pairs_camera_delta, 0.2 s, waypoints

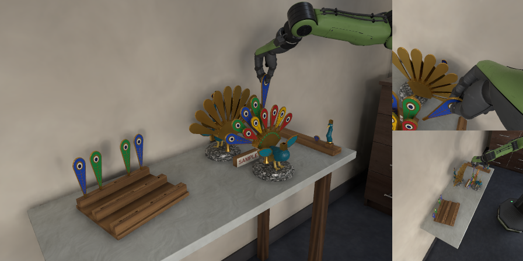R 221 -166 987, 9 83 55, -58 -41 71, 0, tips 15 40 124, 24 54 126, 6 54 126, -10 37 60. Base. Camera 1317, -6 -93 -37

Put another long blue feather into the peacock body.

position x=+0 y=+24 z=-5 rotation rx=-2.5 ry=+0.3 rz=-3.4 thumb thumb_x=+2 thumb_y=+12 thumb_z=-4 index index_x=-1 index_y=-4 index_z=-1 middle middle_x=-1 middle_y=-5 middle_z=-2 ring ring_x=+0 ring_y=+0 ring_z=+0 | base forward=+0 left=+0 turn_left=+0.0
